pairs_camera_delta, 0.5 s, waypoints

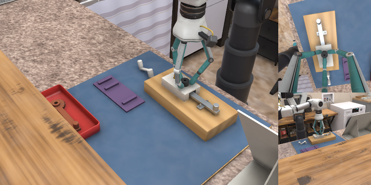R 127 -32 884, 1 76 65, -100 -1 2, 24, tips 0 -18 200, 16 10 199, -16 10 199. Camera 636, -1 -76 -64

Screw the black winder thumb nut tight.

position x=+0 y=+0 z=+0 rotation rx=-0.7 ry=-54.8 rz=-46.9 grip=+5 thumb thumb_x=+0 thumb_y=-3 thumb_z=+0 index index_x=+2 index_y=+1 index_z=+0 middle middle_x=-1 middle_y=+1 middle_z=+0
